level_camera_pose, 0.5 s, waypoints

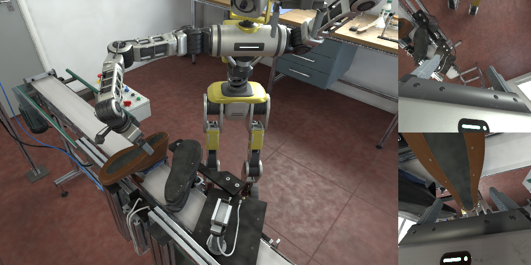R -210 666 716, 28 92 29, -72 0 69, 110. L 281 293 796, 0 100 0, 100 0 2, 110. Camera 842, 0 65 76, 100 -1 0
R448667429528592529428500569110 L570573449500600500600500502110

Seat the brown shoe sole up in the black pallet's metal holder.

R450684431528592529428500569110
